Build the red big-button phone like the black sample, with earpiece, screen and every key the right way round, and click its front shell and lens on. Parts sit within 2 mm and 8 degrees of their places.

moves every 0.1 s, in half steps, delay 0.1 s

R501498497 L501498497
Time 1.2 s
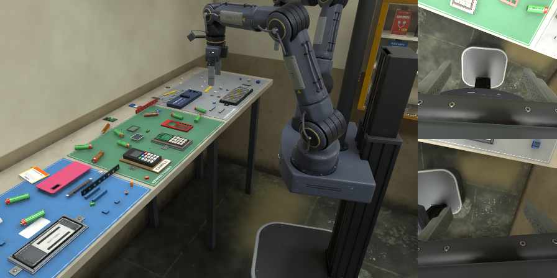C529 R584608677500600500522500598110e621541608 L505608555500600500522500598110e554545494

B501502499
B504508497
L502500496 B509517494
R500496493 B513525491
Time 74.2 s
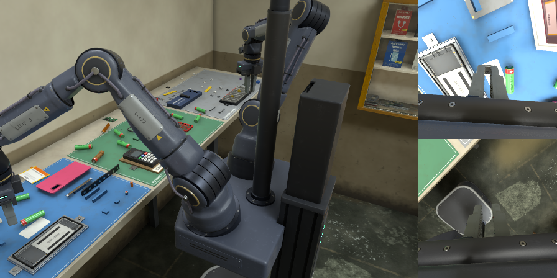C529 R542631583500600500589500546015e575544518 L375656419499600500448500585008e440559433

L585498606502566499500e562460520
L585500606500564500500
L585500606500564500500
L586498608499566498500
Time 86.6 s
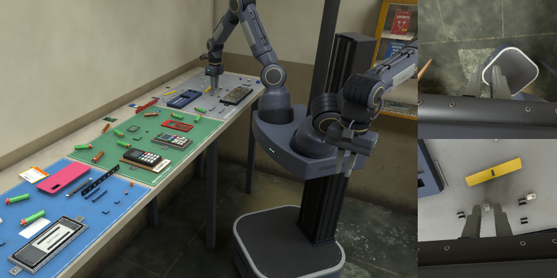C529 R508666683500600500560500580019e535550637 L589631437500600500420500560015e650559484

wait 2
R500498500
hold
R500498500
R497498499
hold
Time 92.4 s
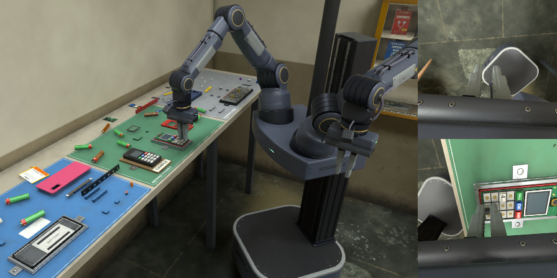C529 R475663539500600500412500547008e519558585 L589631437500600500420500560015e650559484

hold
hold
R502504503
R503510505
R503512505
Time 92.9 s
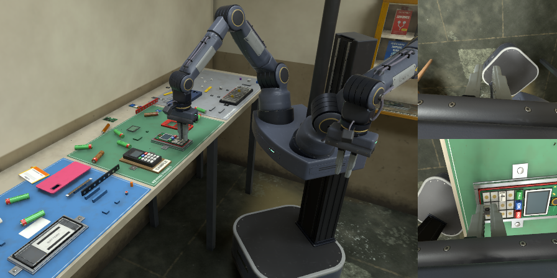C529 R475664540500600500412500547008e519558585 L589631437500600500420500560015e650559484

R501510504
hold
R501502502
hold
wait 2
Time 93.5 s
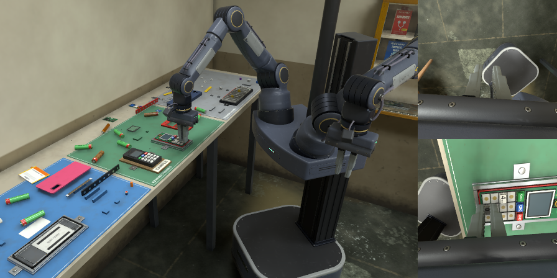C529 R475665540500600500412500547008e518559584 L589631437500600500420500560015e650559484

hold
R502498503500500500511
hold
hold
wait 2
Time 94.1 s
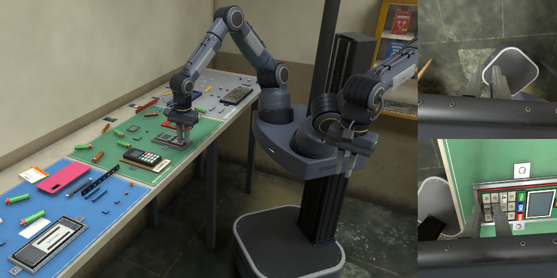C529 R475665540500600500412500547019e519559584 L589631437500600500420500560015e650559484

hold
R501490504
R500472507
R497458531500508500500
R494456572500520500500
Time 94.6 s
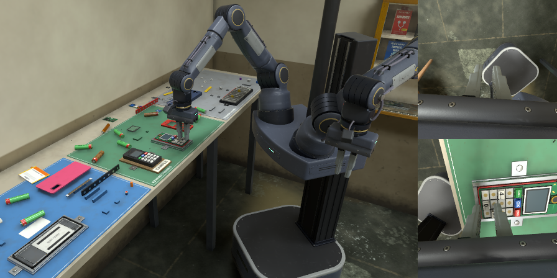C529 R475662541500600500412500547019e519558586 L589631437500600500420500560015e650559484

R493466609500532500500
R489480629498544501500
R490492631500550500500
R489498632500552500500
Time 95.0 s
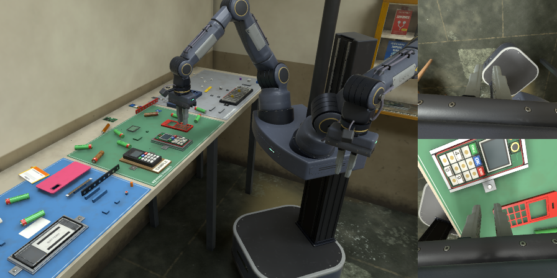C529 R473656564500600500427500569019e524551598 L589631437500600500420500560015e650559484

R489498632500552500500
R490498633500552500500
R490500633500552500500
R490500633502552499500
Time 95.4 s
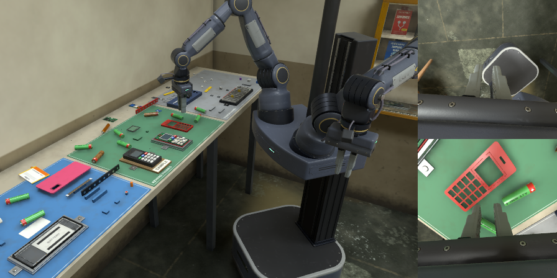C529 R471656592500600499459500591019e528548611 L589631437500600500420500560015e650559484

R489500632502552499500
R488498634500554500500
R490498631500552500500
R488500634500552500500
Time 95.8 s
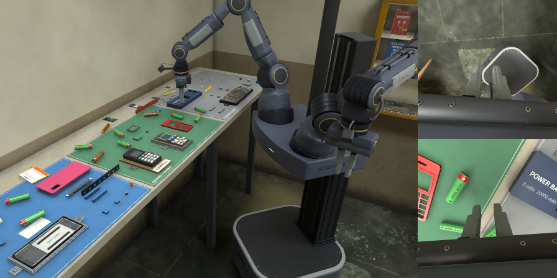C529 R468656620500600499497501600019e529548619 L589631437500600500420500560015e650559484

R490500633500552500500
R490500633502552499500
R490500633503552501500
R489500632501552502500
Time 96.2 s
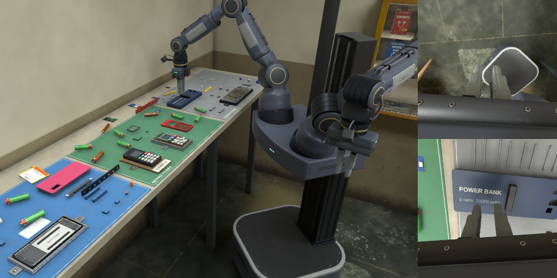C529 R466656649501600500535500594019e526552626 L589631437500600500420500560015e650559484

R489500629500552500500
R490498631500552500500e457546532
R490498631501550502500
R490500633501552502500
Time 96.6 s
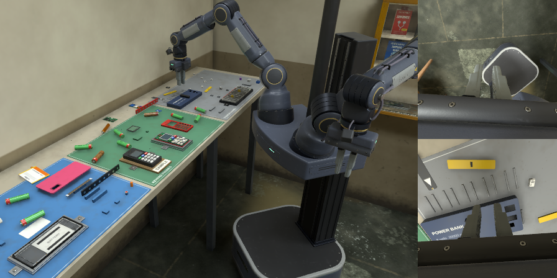C529 R463656677500600499568500573019e518560632 L589631437500600500420500560015e650559484

R490504631500552500500
R490508631500552500500
R491518621503546501500
R492536598503534501500
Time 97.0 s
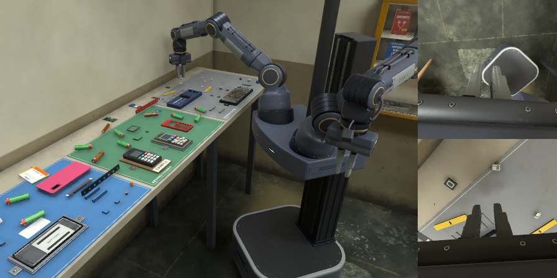C529 R461657705501600499590500543019e510576645 L588631437500600500420500560015e650559484

R493544568501522502500
R495538532501510502500
R497522509
R497508499
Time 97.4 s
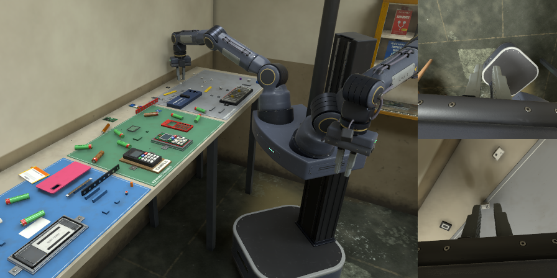C529 R460666717501600500596500529019e507592657 L588631437500600500420500560015e650559484

R500500500
hold
hold
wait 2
R502496496
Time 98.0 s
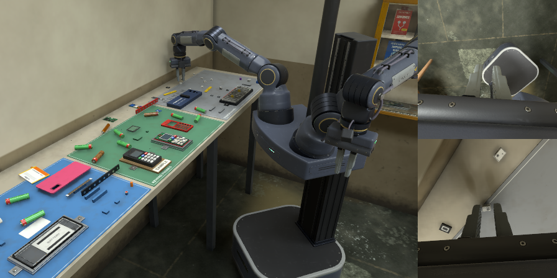C529 R460667717500600500595500530019e507593657 L589631437500600500420500560015e650559484

hold
hold
hold
R502508496500494500500
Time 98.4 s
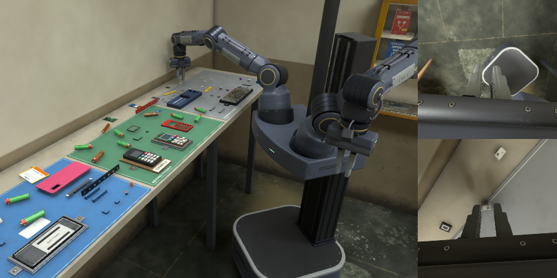C529 R460666717500600500595500530019e507592656 L589631437500600500420500560015e650559484

R500514493500490500500
R499514496500492500500
R502510499
R503506501
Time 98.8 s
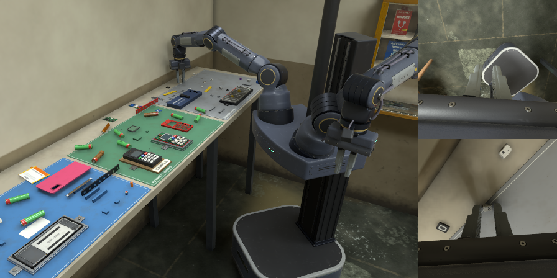C529 R460669716500600500594500534019e507593656 L588631437500600500420500560015e650559484

hold
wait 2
R502498499500500500493
hold
hold
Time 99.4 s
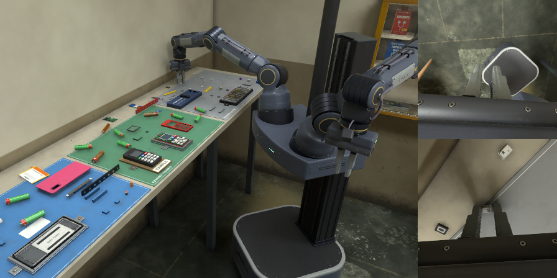C529 R460670716500600500594500534019e507593656 L589631437500600500420500560015e650559484

hold
R502488499498500501497
R502472499
R502452479501488502496
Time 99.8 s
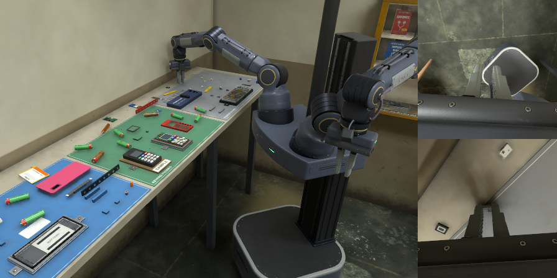C529 R460669716500600500594500534013e507593656 L588631437500600500420500560015e650559484

R505434443501470502508
R508438409500450500500
R511460386500432500500
R512484373501422497500
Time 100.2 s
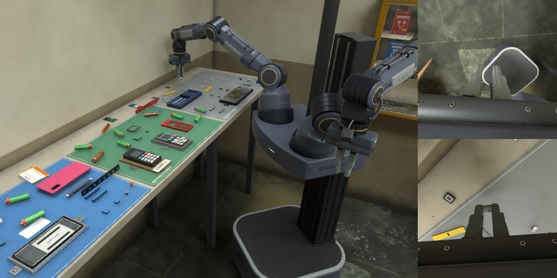C529 R460658705499600500585501553013e510578648 L589631437500600500420500560015e650559484

R513494367501420497500
R513498367499420498500
R514498372500422500500e538448457
R513498370498420501500e536454461
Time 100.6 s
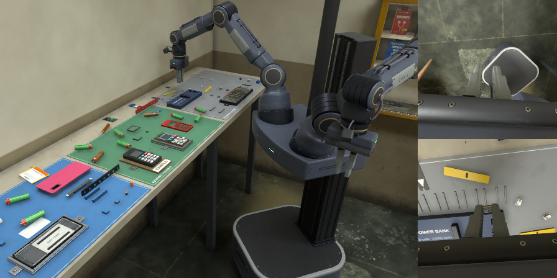C529 R462656678500600500541500591013e518561635 L589631437500600500420500560015e650559484

R513498370499420498500e535462469
R512500373499422498500
R511500368500420500500
R511498371500422500500
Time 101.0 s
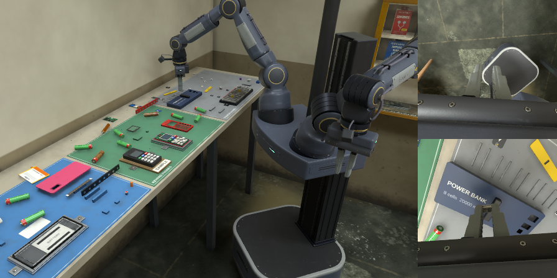C529 R465656649500600500483500598013e525553628 L589631437500600500420500560015e650559484

R511498368499420498500
R511500368499420498500
R513500370498420501500
R511498371498420501500
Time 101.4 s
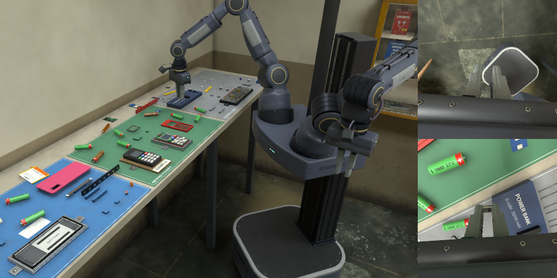C529 R467656621500600500431500572013e529550624 L589631437500600500420500560015e650559484

R510498374500422500500
R511500371500420500500
R513500370499420498500
R513498370499420498500
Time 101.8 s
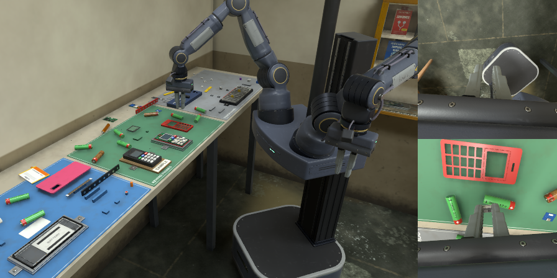C529 R469656594500600501402500521013e526550617 L589631437500600500420500560015e650559484

R510498374498422501500
R511500368498420501500
R511502371500420500500
R511510378500420500500e470530438
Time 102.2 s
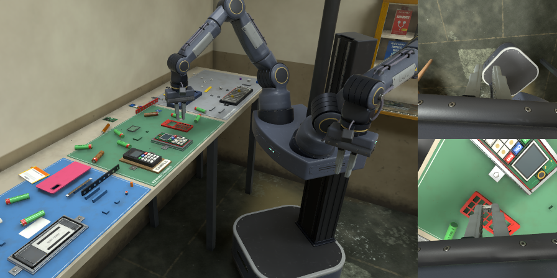C529 R471656566500600500407500462013e520553608 L589631437500600500420500560015e650559484

R510520394497420499500e469534444
R507526425497430499500
R503528462498450501500
R503522491498472501500
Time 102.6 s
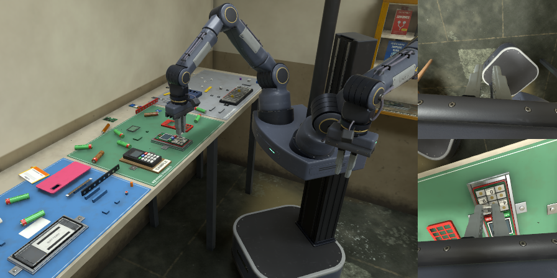C529 R472660543500600500443501418013e513560596 L589631436500600500420500560015e650559484

R503510501
hold
R501498502500500500500
hold
R499500503
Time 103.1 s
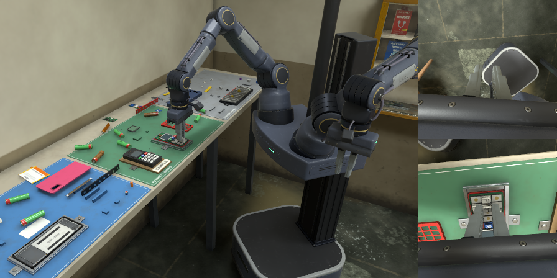C529 R473663541500600500454500411013e512562595 L589631437500600500420500560015e650559484

R499506503
R499508503
R499508503
R502504503
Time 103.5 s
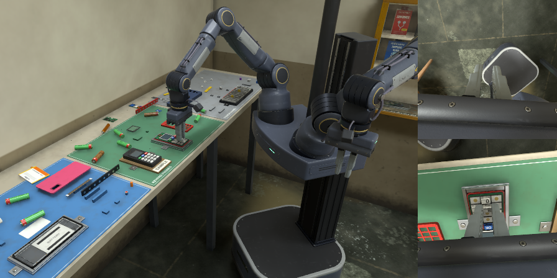C529 R472664541500600500453500411013e511563595 L589631437500600500420500560015e650559484

hold
R501498502
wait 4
R501500504
hold
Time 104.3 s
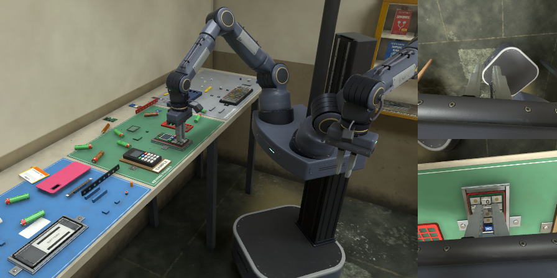C529 R472665541500600500453500412013e511563595 L589631437500600500420500560015e650559484

hold
hold
R502498503500500500510
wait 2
R501500502
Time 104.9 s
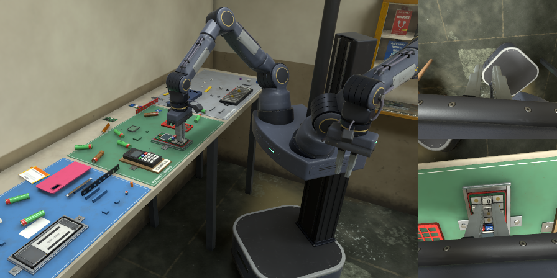C529 R472665542500600500453500412014e511563595 L589631437500600500420500560015e650559484

hold
hold
R502488503
R503472508
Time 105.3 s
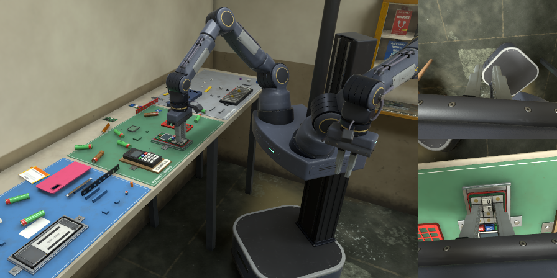C529 R472665542500600500453500412023e511563595 L589631437500600500420500560015e650559484

R505462533500508500500
R509460574500524500500
R512468609500542500500
R514482626500554500500
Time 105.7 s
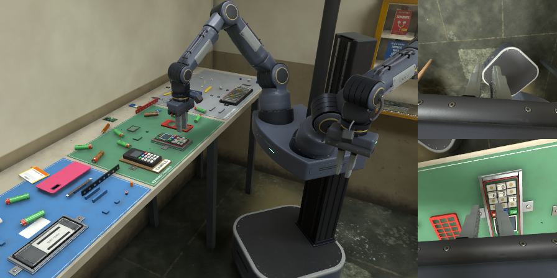C529 R474657552500600500443500418023e515558601 L589631437500600500420500560015e650559484

R515494631500562500500
R516498632500564500500
R517500634500566500500
R516500632500564500500
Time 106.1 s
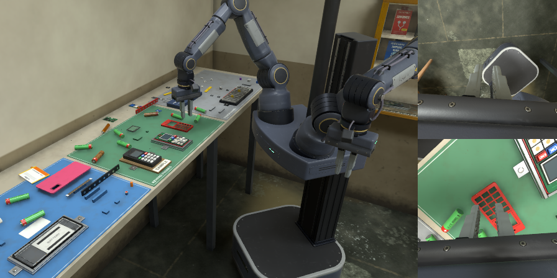C529 R477656580500600500413499451023e525550616 L589631437500600500420500560015e650559484

R516500630502564499500
R515498631502564499500
R516498630500564500500
R516500632500564500500
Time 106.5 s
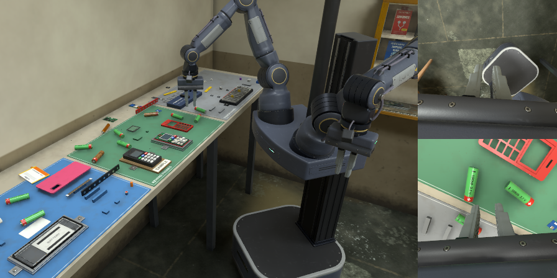C529 R480656608500600500400500497023e535547626 L589631437500600500420500560015e650559484

R516500632502564499500
R515498631502564499500
R513498629500564500500
R515500631500564500500
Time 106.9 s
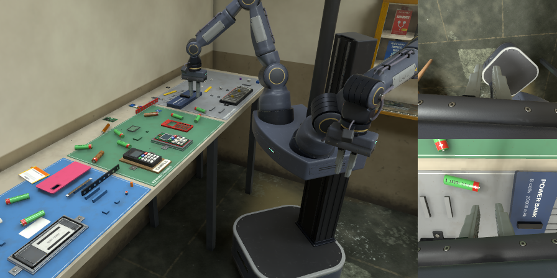C529 R483656636500600500410500544023e542546632 L589631437500600500420500560015e650559484

R516500632500564500500
R516500630502564499500
R515500631502564499500
R513500629500564500500
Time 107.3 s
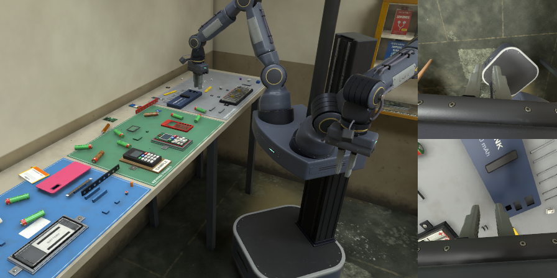C529 R487656664500600499441501580023e541548636 L589631437500600500420500560015e650559484

R516502632501566502500
R516508630503564501500
R514520619502556499500
R512536599500544500500
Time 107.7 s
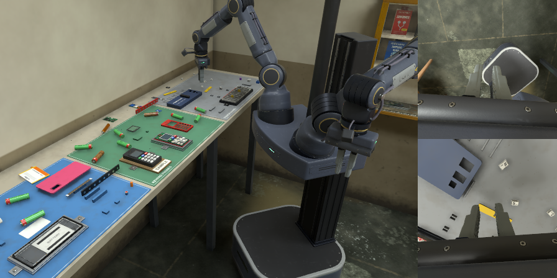C529 R490657691500600500484500599023e534553642 L589631437500600500420500560015e650559484

R508544565501528502500
R504540531e472530516
R500526507
hold
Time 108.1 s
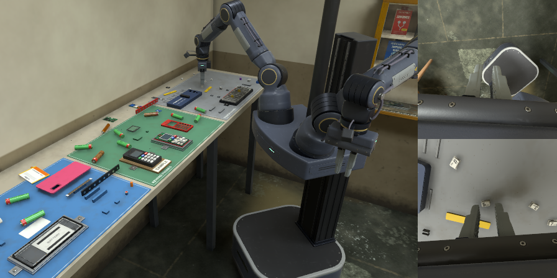C529 R491666703500600500501500600023e526562648 L589631437500600500420500560015e650559484

R502502499500500500500
hold
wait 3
R499498496
hold
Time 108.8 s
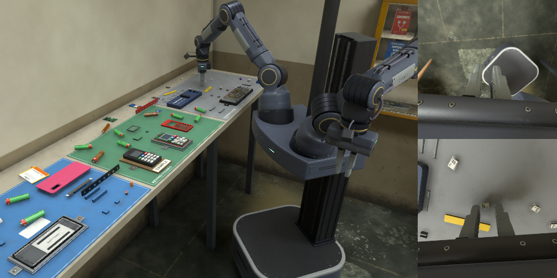C529 R491667703500600500501500600023e525563649 L589631437500600500420500560015e650559484

hold
hold
R500506500500494500500
R501514497500490500500
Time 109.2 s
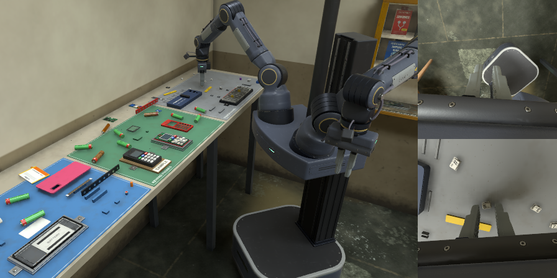C529 R491667703500600500501500600023e525563648 L589631437500600500420500560015e650559484

R501514497
R502512499
hold
hold
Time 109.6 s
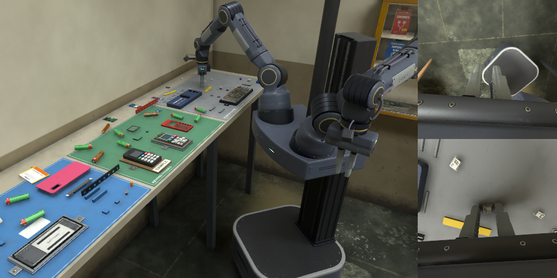C529 R491670702500600500497500600023e524564649 L589631437500600500420500560015e650559484

hold
R500498500500500500489
hold
hold
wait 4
